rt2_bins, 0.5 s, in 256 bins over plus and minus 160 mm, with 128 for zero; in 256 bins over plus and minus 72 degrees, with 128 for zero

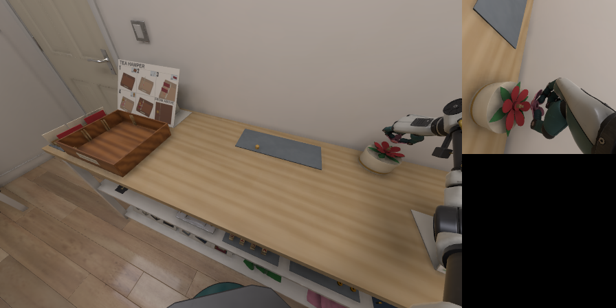R 514 -753 144, 29 -50 -81, 88 48 1, 8, tips 17 30 106, 18 61 108, 7 44 68, -10 41 61, -21 40 55. Base. Camera 160 -22 506, 70 -14 -70, -17 -98 2

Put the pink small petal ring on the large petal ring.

0 127 126 118 128 128 128 242 128 128 128 128 128 128 128 128 128 128 128 128 128 128 128 128 128 128
